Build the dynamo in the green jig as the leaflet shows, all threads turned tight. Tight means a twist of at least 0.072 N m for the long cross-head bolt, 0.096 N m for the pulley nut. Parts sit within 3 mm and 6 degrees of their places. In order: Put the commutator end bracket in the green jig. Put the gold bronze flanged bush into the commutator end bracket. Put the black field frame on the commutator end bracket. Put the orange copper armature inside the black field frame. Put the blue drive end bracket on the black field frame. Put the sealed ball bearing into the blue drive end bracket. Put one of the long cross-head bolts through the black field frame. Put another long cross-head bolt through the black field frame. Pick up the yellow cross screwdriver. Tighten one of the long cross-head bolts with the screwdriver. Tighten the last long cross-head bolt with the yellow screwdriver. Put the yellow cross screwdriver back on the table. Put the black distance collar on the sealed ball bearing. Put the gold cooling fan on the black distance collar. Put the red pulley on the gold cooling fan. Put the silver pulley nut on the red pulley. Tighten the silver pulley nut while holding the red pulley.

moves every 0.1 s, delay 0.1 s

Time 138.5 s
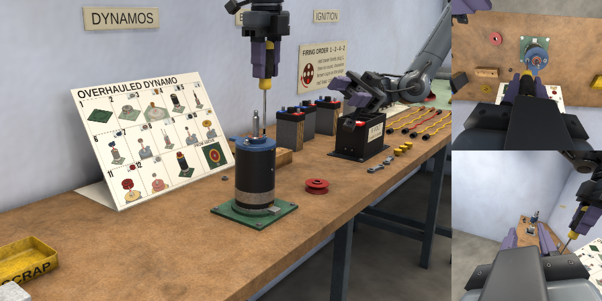C517 R558536470440485421436450558044e642478513 L519531482500600501426501433030e569468420

L500495499500487501500
L499494500500470501500
L498497500500453500500
L500500500500446500500
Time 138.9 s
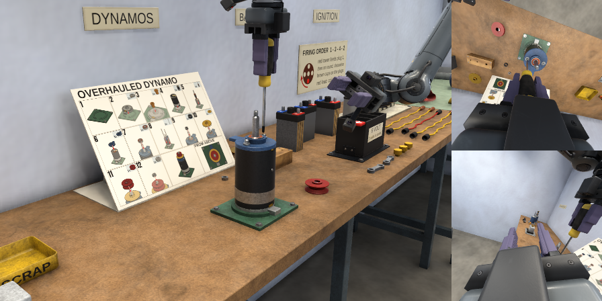C517 R558536470440485421436450558044e642478513 L519529482499600501452501412030e572470420

L500499500500445500500
L500499499500444500500
L500500500500445501500
L500500500500445501500
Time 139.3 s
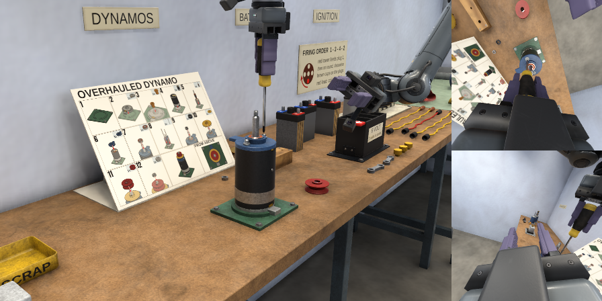C517 R558536470440485421436450558044e642478513 L519529482498600500544501410030e579474418

L500500500500445500500
L500500500500445500500
L500499500500445500500
L500500499500445500500
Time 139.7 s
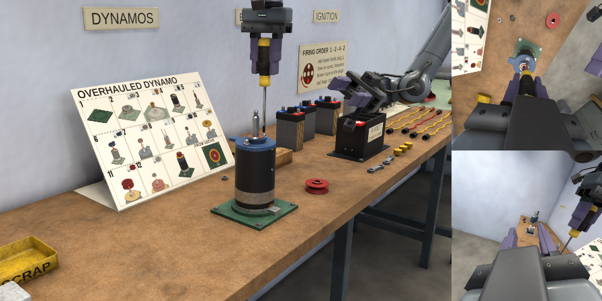C517 R558536470440485421436450558044e642478513 L519529482499600499593501464030e581476417

L500500499500445500500
L500500500500445500500
L500499500500445500500
L500499500500445500500
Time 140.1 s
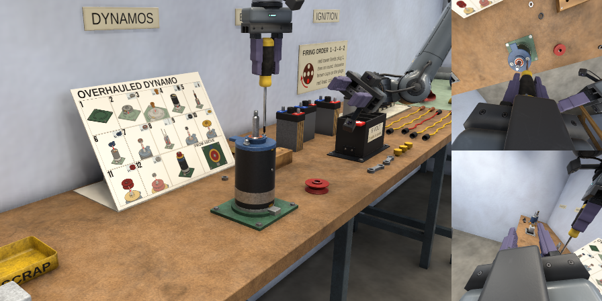C517 R558536470440485421436450558044e642478513 L519529482500600499589501546030e582476417

L500500500500445500500
L500500501500445500500
L500500501500444500500
L500500500500445500500
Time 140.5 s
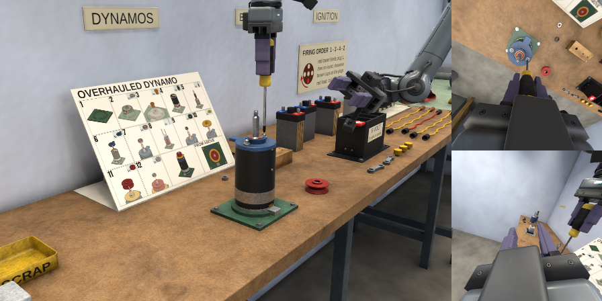C517 R558536470440485421436450558044e642478513 L519529482501600499513500599030e581475419

L500499500500445500500e495493510
L500499500499445500500
L500499501499444500500
L500500500500444500500
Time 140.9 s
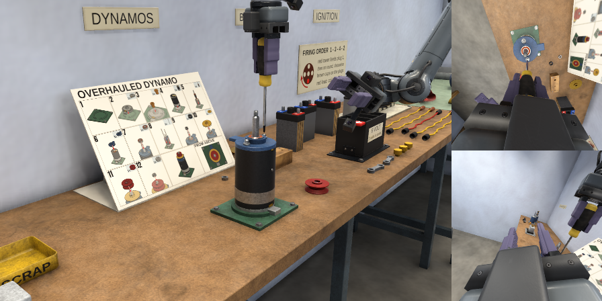C517 R558536470440485421436450558044e642478513 L519529482501600500443501582030e579473422

L500500500500445500500
L500500501500445500500e499493512
L500499501500445500500e500497506
L500500500500445500500e501499501
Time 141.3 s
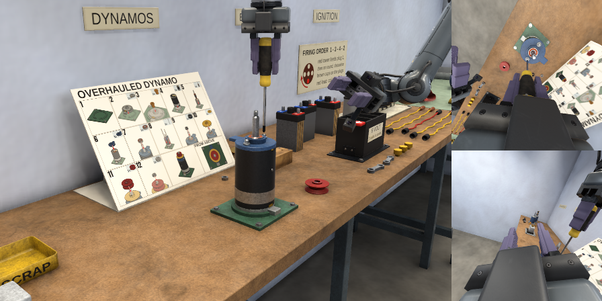C517 R558536470440485421436450558044e642478513 L519529482501600501401501511030e579470428

L499500500500445500500e501500500
L500500500500445500500e501501499
L500499500500448500500e500501499
L500499500500468500500
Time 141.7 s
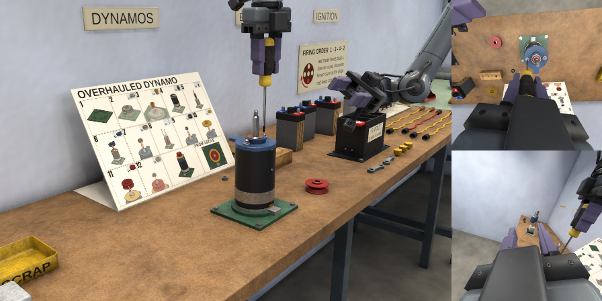C517 R558536470440485421436450558044e642478513 L519529482500600502431501427030e579470428

L499500500500489500500
hold
hold
L501501501
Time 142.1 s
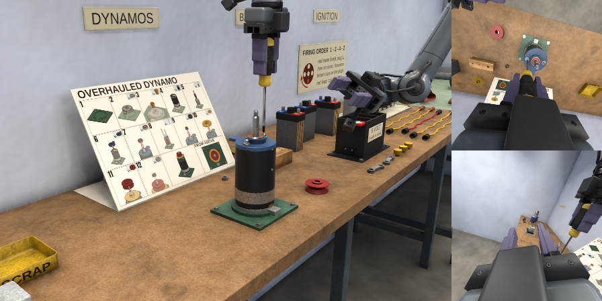C517 R558536470440485421436450558044e642478513 L519529482499600501439501421030e579469428

L501502501
L501504500
L500505500500504501500
L500504500500523501500
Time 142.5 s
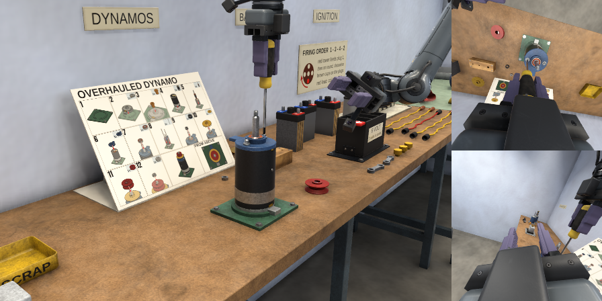C517 R558536470440485421436450558044e642478513 L520530482499600501437500422030e580469429

L499503500500542500500
L499503500501539500500
L500503500500527501500
L501503500500521501500
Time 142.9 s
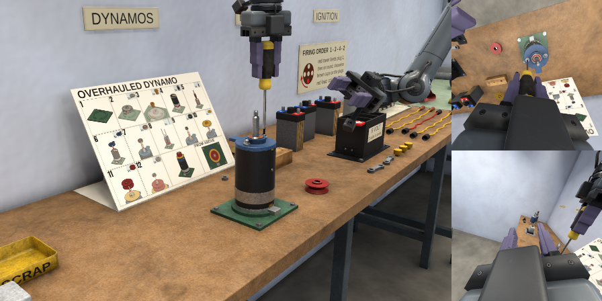C517 R558536470440485421436450558044e642478513 L519531482501600501408501460030e580471426

L500503499501519501500
L500503499501519501500
L501503500501522501500
L501503500500535501500
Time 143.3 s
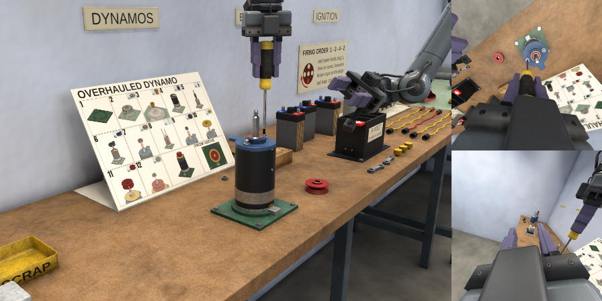C517 R558536470440485421436450558044e642478513 L519531482501600501400501494030e581473423

L500503500500549500500
L500503500501555500500
L501503499501556500500
L501503499501557501500
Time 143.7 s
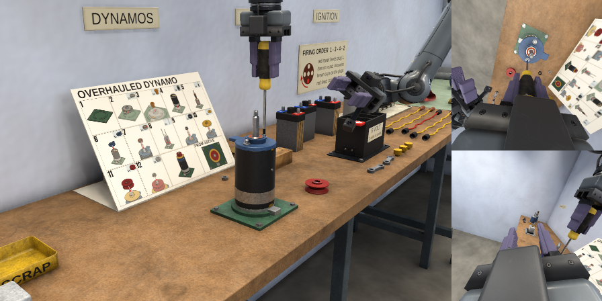C517 R558536470440485421436450558044e642478513 L519531482502600500425501566030e582475420

L501503500501557500500
L501503500500558500500
L501503500500558500500
L501503499501557500500
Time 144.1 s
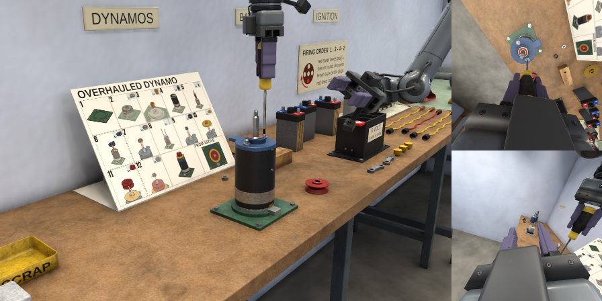C517 R558536470440485421436450558044e642478513 L519531482501600499491501600030e582476418

L500503499501557500500
L500503500500557500500
L500503500500557500500
L501503499500557500500
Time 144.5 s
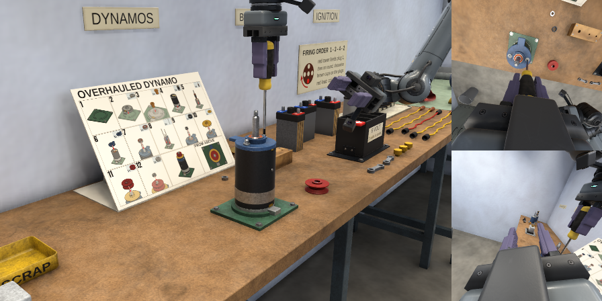C517 R558536470440485421436450558044e642478513 L519531482501600498577501564030e581475418

L501503499500557500500e492496501
L500503500500557500500
L500503500500557500500
L501503500500557501500
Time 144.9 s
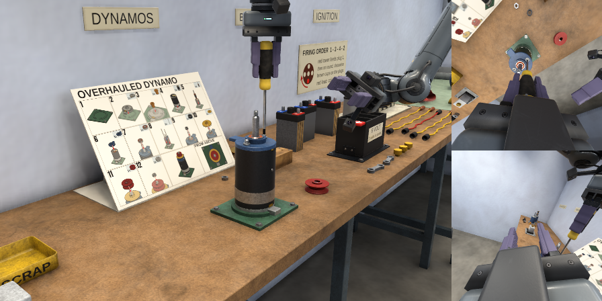C517 R558536470440485421436450558044e642478513 L519531482499600498599500484030e577473419

L500503499500557500500
L500503499500557500500
L500503500500557501500
L501503499500557501500e486493497
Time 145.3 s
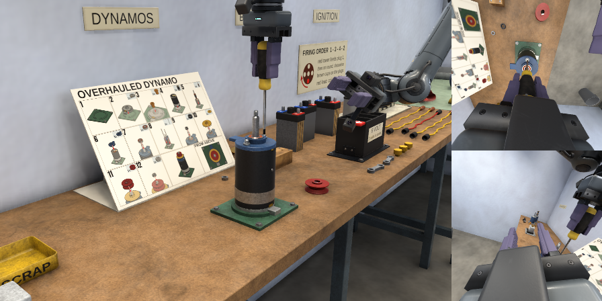C517 R558536470440485421436450558044e642478513 L519531482499600499552500415030e570469420

L500503499500557500500e493497496
L501503499500558501500e499501496
L501503499500555501500e500502497
L500503499500541500500e500502497
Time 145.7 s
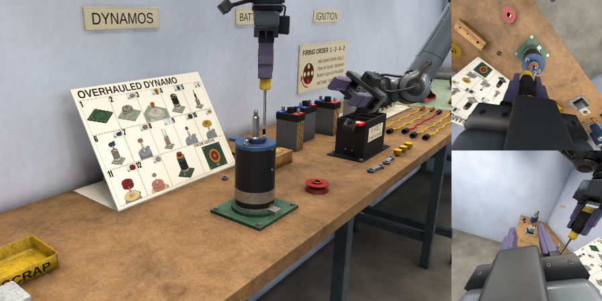C517 R558536470440485421436450558044e642478513 L519531483499600501480500402030e569468420

L500503499500527500500e501502497
L501503499501520501500
L501503499501519501500e498501496
L500503500500519501500e500501498
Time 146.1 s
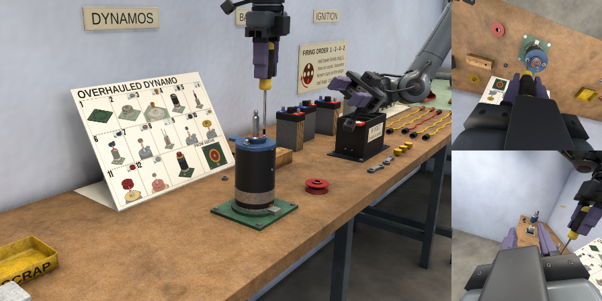C517 R558536470440485421436450558044e642478513 L519531482500600501442501419030e569468420

L500503500500518501500
L500503499500511501500e501502497
L500503499
hold
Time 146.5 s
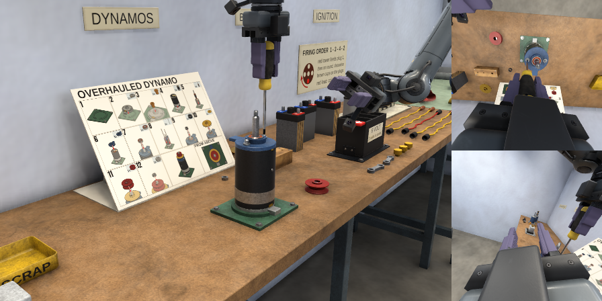C517 R558536470440485421436450558044e642478513 L519531483500600501426500432030e569468420

hold
L500499499501495501500
L500495499501487501500
L499494500500470500500
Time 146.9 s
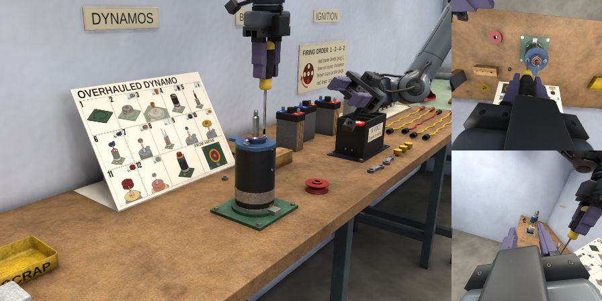C517 R558536470440485421436450558044e642478513 L519530482499600502433501426030e570469420

L499497501500453500500
L501499500500446500500
L501500499500445500500
L499500500500445500500
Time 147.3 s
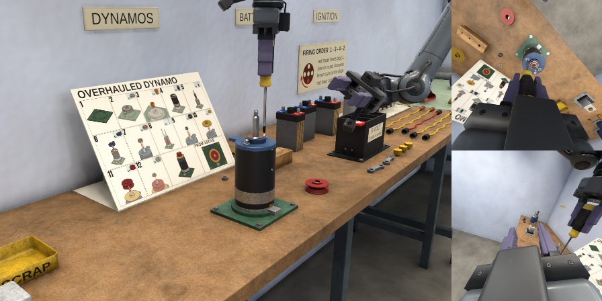C517 R558536470440485421436450558044e642478513 L519529482499600501504501400030e577473419

L499500500500445501500
L500499500500444501500
L501500499500445500500
L500500500500445500500
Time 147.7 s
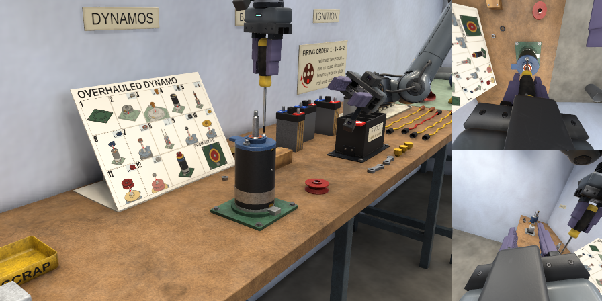C517 R558536470440485421436450558044e642478513 L519529482498600499578501437030e580475417

L499500500500445500500
L500500499500445500500
L501500499500445500500
L500500500500445500500
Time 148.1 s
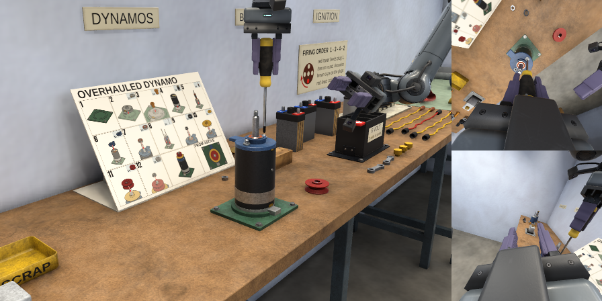C517 R558536470440485421436450558044e642478513 L520529482500600498599501516030e582476417

L500499501500445500500
L500499500500444500500
L500500500500444500500
L500500500500445500500
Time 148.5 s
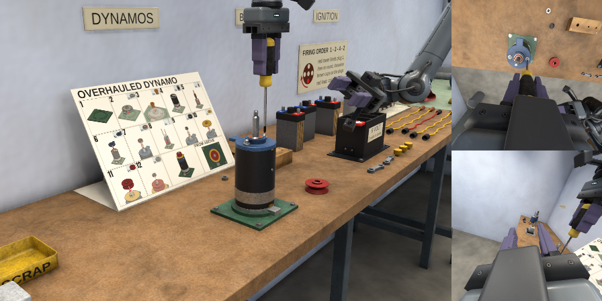C517 R558536470440485421436450558044e642478513 L520529482501600499561501579030e582476417

L500499501500445500500
L500500501500445500500
L500500500500445500500
L500500500500445500500
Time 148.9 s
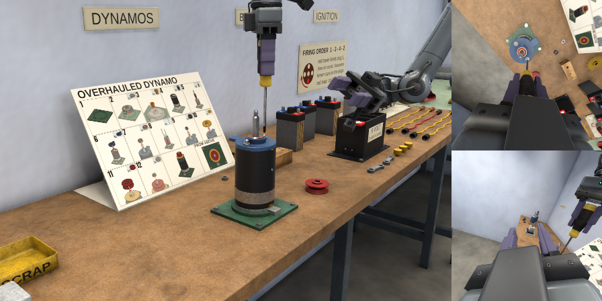C517 R558536470440485421436450558044e642478513 L520529482502600500471500596030e581474420

L500499501499445500500
L500499501499445500500e495490515
L500499500500445500500
L500500500500445500500
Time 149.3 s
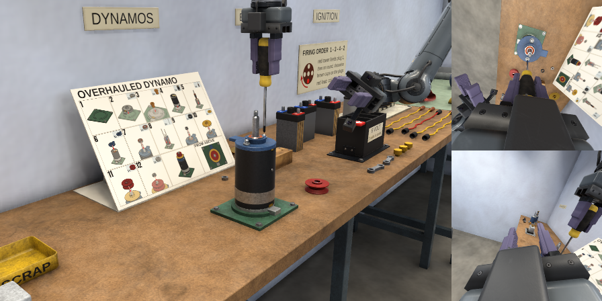C517 R558536470440485421436450558044e642478513 L520529482501600501414501551030e579471424

L500500500500444500500e500496508
L499499500500445500500e501501500
L499500499499445500500e501501499
L499500500500444500500e501500500
